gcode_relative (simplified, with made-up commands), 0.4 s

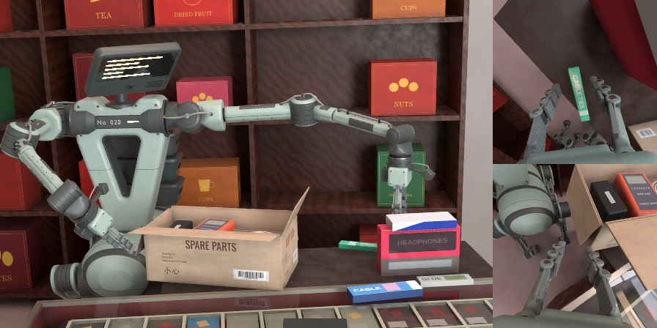R 528 103 656, -64 30 -70, 52 85 -11, 40. L 315 819 638, 0 0 -100, 96 -28 0, 60. Camera 2128 595 1240, -97 -10 -23, -9 99 -4

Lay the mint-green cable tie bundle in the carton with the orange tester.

T2 G91 G1 X0.7 Y0.3 Z-30.7
